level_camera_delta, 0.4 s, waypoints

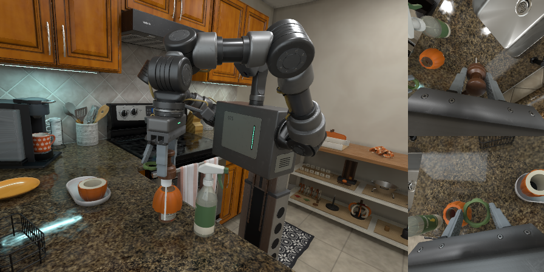R -165 289 741, -25 85 -46, -89 -1 46, 59. L -72 192 475, 0 100 0, -23 0 -97, 41. Base. Camera 480, 2 23 97, 100 -8 0

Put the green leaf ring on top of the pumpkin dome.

R563520457499485499481 L500500500500500500490 B500500500
